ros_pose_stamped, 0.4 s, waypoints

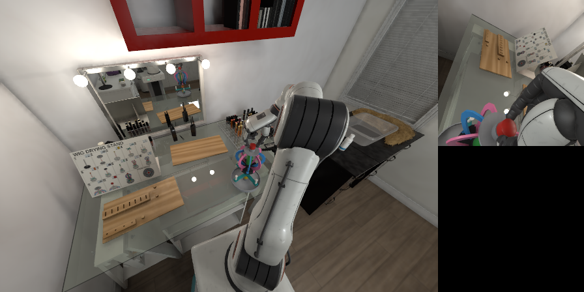R 485 -235 342, 1 -1 -100, 30 96 -1, 14, tips 21 42 177, 22 92 178, 9 62 106, -14 57 94, -30 56 84. Base. Camera 19 127 872, 68 -25 -69, -34 -94 0
pose: {position: {x: 0.4849, y: -0.2351, z: 0.3422}, orientation: {x: 0.150, y: 0.989, z: -0.005, w: 0.004}}
gripper: {position: 0.0139}
thumb: {thumb_x: 0.0214, thumb_y: 0.0418, thumb_z: 0.1768}
index: {index_x: 0.0217, index_y: 0.0925, index_z: 0.1783}
middle: {middle_x: 0.0091, middle_y: 0.0616, middle_z: 0.1057}
ring: {ring_x: -0.0141, ring_y: 0.0569, ring_z: 0.0939}
little: {little_x: -0.0301, little_y: 0.0559, little_z: 0.0844}
base: {forward: 0.0000, left: 0.0000, turn_left: 0.000}

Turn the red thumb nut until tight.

pose: {position: {x: 0.4846, y: -0.2359, z: 0.3401}, orientation: {x: 0.150, y: 0.989, z: -0.005, w: 0.004}}
gripper: {position: 0.0000}
thumb: {thumb_x: 0.0224, thumb_y: 0.0567, thumb_z: 0.1724}
index: {index_x: 0.0237, index_y: 0.0748, index_z: 0.1740}
middle: {middle_x: 0.0093, middle_y: 0.0615, middle_z: 0.0974}
ring: {ring_x: -0.0140, ring_y: 0.0574, ring_z: 0.0869}
little: {little_x: -0.0293, little_y: 0.0570, little_z: 0.0779}
base: {forward: 0.0000, left: -0.0001, turn_left: 0.000}
